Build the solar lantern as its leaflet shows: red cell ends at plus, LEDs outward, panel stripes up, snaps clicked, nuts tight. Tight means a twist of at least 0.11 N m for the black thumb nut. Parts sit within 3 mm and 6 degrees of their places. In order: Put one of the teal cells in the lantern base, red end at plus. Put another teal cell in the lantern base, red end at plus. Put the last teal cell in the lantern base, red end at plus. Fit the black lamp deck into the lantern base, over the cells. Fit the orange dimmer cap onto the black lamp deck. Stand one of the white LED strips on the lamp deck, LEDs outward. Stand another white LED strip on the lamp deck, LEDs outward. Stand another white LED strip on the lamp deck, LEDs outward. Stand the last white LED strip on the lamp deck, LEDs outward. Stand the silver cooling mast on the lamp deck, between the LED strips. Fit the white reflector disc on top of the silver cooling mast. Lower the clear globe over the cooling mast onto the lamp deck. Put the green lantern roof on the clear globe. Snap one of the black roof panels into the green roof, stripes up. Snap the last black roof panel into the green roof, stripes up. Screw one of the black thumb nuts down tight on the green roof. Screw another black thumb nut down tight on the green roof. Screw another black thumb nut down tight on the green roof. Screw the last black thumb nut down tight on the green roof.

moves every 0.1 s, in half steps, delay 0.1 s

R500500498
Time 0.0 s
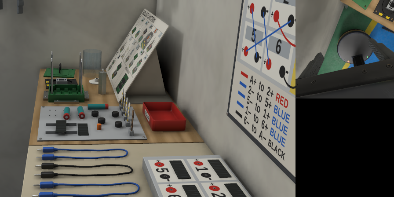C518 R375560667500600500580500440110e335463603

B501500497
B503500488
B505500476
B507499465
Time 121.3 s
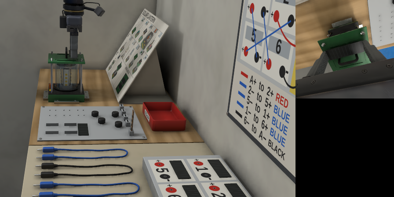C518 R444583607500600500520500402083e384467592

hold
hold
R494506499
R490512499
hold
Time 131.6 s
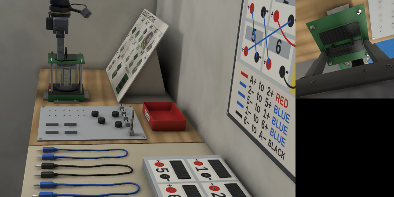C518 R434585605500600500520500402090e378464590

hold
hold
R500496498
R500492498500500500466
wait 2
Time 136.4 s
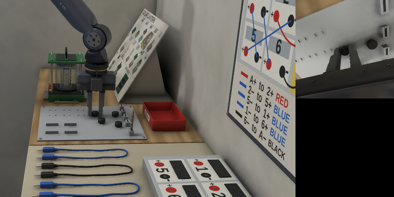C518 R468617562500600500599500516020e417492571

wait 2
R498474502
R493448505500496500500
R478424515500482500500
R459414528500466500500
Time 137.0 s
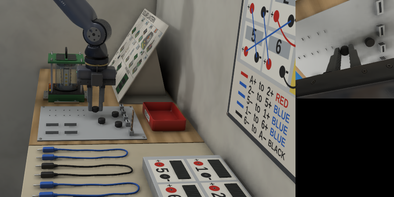C518 R467610563500600500598500518020e411486573

R439416543500450500500
R425430553500438500500
R420436559500432502500
R420438559500430502500
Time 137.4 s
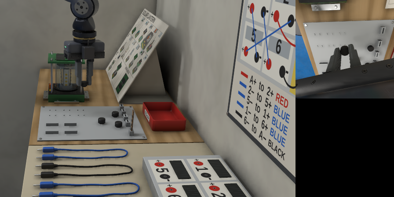C518 R456595571501600500587499550020e398475577

R418438558502430502500
R421440557502432502500
R425442555500436500500
R432450550500442500500
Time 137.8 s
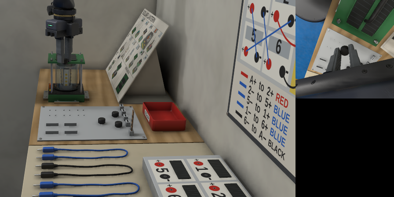C518 R437580585500600500546500589020e373463584

R450474537500456502500
R473498520502474502500
R489506508
hold
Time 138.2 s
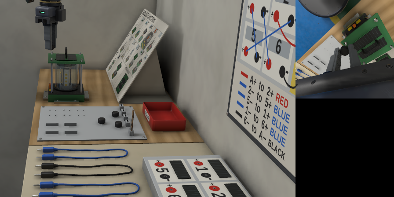C518 R428576592500600500520500598020e366461585

R500500500500500500500
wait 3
R500500498
R502502498
hold
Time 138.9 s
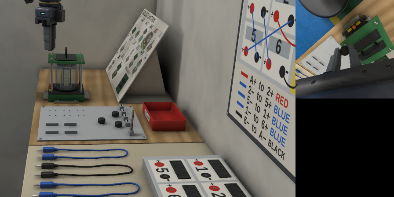C518 R428576592500600500519500598020e366461585

R500500500
hold
hold
R502518498
R507536497
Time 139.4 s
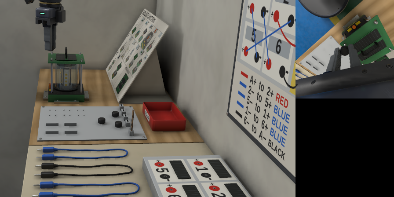C518 R429578592500600500519500598020e368461585

R507536497
R502524498
R500510500
hold
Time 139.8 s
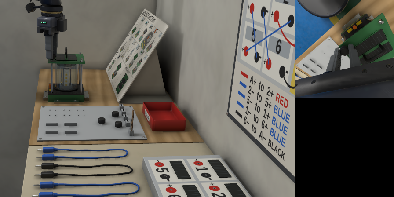C518 R429583592500600500519500598020e372462585

hold
R500502500500548500504
R500502500500596500500
R500502500500614500500
R500502500500616500500
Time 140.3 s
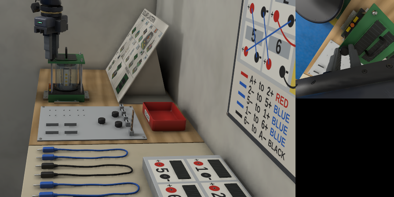C518 R429583592500600500560500580020e373462585

R498502500500616500500
R498502500500616500500
R498502500500616500500
R498502498500618500500
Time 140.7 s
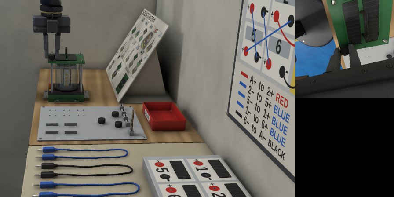C518 R430583592500600500600500507020e372462586

R498502500500618500500
R498502500500616500500
R498502500502616500500
R498502500502618500500
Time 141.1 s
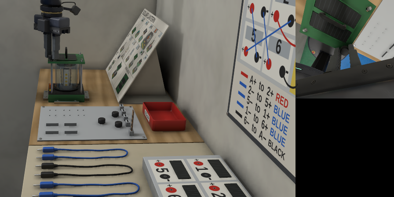C518 R430583592500600500577500437020e373463586

R498502500500618500500
R498502500500616500500
R498502500500618500500
R498502500502616500500
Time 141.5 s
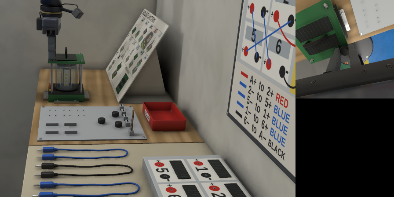C518 R430583592500600500491500400020e373463586

R498502500502616500500
R498502500500618500500
R498502500500618500500
R498502500500616498500
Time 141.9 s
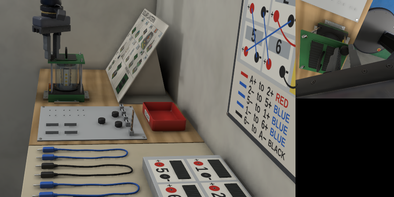C518 R430583592500600500418500443020e373463586

R498502502500616498500
R498502502502616500500
R500502500502616500500
R500502500500616500500
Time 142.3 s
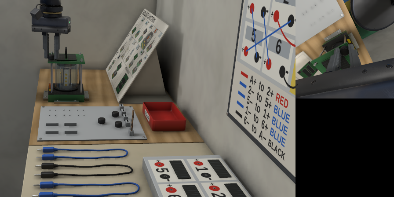C518 R429583592500600500403500525020e373463585

R500502500500616498500
R500502500500610498510
R500502500500574500507
R500500500500524500500
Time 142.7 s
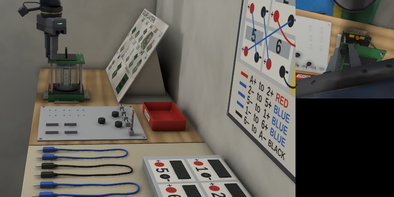C518 R429584592500600500451500587029e373463586

R500498498500460500500
R500498498500410500500
R500500498500386500500
R500500500500382500500
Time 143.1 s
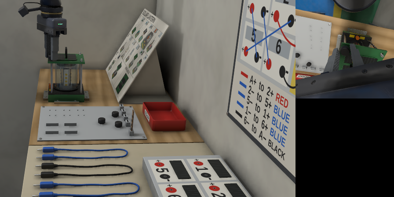C518 R429584592500600500429500571027e373463586

R498500500500384500500
R500498500500382500500
R500498498500384500500
R500500498500384500500
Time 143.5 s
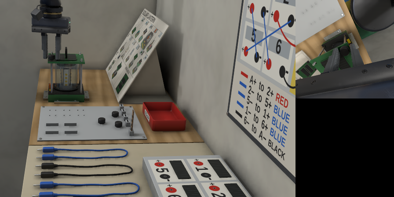C518 R430584592500600500402500479027e373463585

R498500500500384500500
R498500500500384500500
R500498500500382500500
R500500500500382500500
